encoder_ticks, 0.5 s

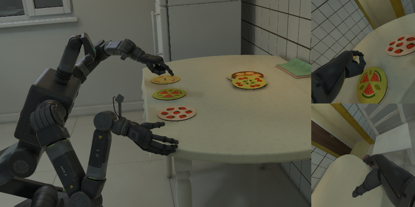R joints 49 26 11 144 8 -98 112, 577 -337 801, 92 32 -24, 27 -93 -23, 96, tips 15 -12 123, 21 106 124, 4 106 125, -13 107 122, -28 104 102. L joints 152 61 -98 123 72 -54 51, 598 159 855, 35 -15 -92, -85 37 -38, 0, tips 32 -78 94, 29 -110 122, 5 -40 64, -10 -37 59, -22 -38 54. Torso joints 20. Camera 503 -1452 1333, 3 94 -35, 100 -6 -8
2602,2346,2170,3687,2137,936,3324,96,15,-12,123,21,106,124,4,106,125,-13,107,122,-28,104,102,3775,2738,929,3448,2872,1430,2624,0,32,-78,94,29,-110,122,5,-40,64,-10,-37,59,-22,-38,54,20

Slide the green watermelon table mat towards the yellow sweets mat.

2606,2347,2170,3687,2138,933,3324,96,15,-12,123,21,106,124,4,106,125,-13,107,122,-28,104,102,3753,2761,996,3477,2864,1383,2639,0,32,-78,94,29,-109,122,5,-40,64,-10,-37,59,-22,-38,54,20
